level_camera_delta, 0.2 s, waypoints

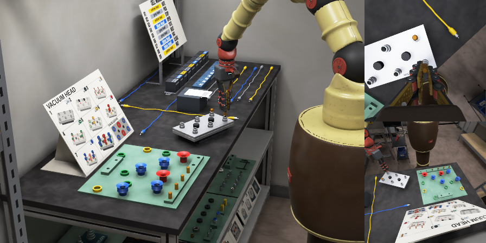R 174 892 2218, 0 100 0, 89 0 46, 9. Camera 1006, 0 40 92, 100 1 0

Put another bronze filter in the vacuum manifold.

R500507500500500500491
